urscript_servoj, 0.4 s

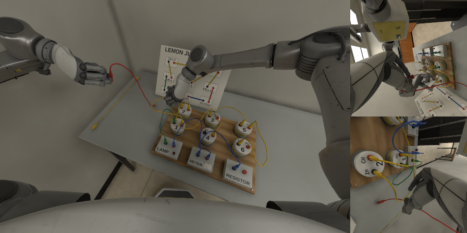R joints 87 42 -98 88 -39 49 15, 569 60 170, 33 69 -64, -92 6 -40, 12, tips 16 31 122, 18 71 124, 6 47 80, -11 44 71. L joints 37 88 -38 109 -26 67 29, 488 243 341, 48 -69 -54, 82 58 -1, 0, tips 18 -41 122, 19 -62 123, 7 -48 68, -11 -47 61. Torso joints 777. Base. Camera 129 5 616, 59 2 -81, 4 -100 0
servoj([1.5141, 0.7326, -1.7130, 1.5380, -0.6737, 0.8468, 0.2586]) # right
rq_move(224) # right
set_thumb([0.016, 0.031, 0.122]) # right
set_index([0.018, 0.071, 0.124]) # right
set_middle([0.006, 0.047, 0.080]) # right
set_ring([-0.011, 0.044, 0.071]) # right
servoj([0.6522, 1.5294, -0.6712, 1.9103, -0.4532, 1.1609, 0.5065]) # left
rq_move(255) # left
set_thumb([0.018, -0.041, 0.122]) # left
set_index([0.019, -0.062, 0.123]) # left
set_middle([0.007, -0.048, 0.068]) # left
set_ring([-0.011, -0.047, 0.061]) # left
set_torso([0.777])
set_base([0.000, 0.000, 0.0000])

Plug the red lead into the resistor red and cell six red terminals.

servoj([1.5327, 0.5802, -1.7328, 1.3786, -0.6959, 0.9040, 0.2068]) # right
set_thumb([0.017, 0.031, 0.122]) # right
set_index([0.017, 0.071, 0.124]) # right
servoj([0.6959, 1.5434, -0.6519, 1.8734, -0.4249, 1.2142, 0.5269]) # left
set_thumb([0.018, -0.044, 0.121]) # left
set_index([0.019, -0.058, 0.122]) # left
set_middle([0.007, -0.049, 0.069]) # left
set_ring([-0.011, -0.046, 0.061]) # left
set_base([0.000, 0.000, -0.0003])
